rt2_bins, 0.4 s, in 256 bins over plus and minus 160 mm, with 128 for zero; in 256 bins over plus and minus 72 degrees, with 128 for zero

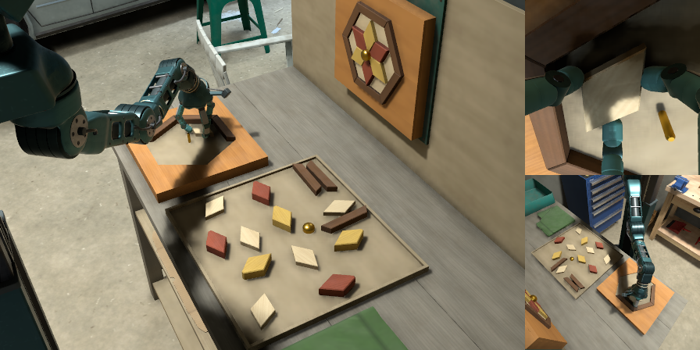R 500 465 44, 2 2 -100, -86 -52 -2, 50, tips 0 -35 152, 29 17 152, -27 16 152. Base. Camera 43 -1060 1098, 31 72 -62, 90 -43 -6

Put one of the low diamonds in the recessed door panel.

0 128 128 128 128 128 128 171 128 120 130 132 136 130 125 134 130 128 128 128
